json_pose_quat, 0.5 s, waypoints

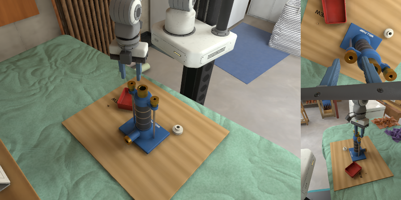R 507 233 1067, 0 0 -100, -64 77 0, 42. Camera 814 734 1538, -43 -56 -71, -79 61 0
{"arm": {"position": [0.507, 0.233, 1.067], "rotation": [0.001, 0.343, -0.939, -0.001], "gripper": 0.042}}

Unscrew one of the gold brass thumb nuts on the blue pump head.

{"arm": {"position": [0.509, 0.234, 1.032]}}
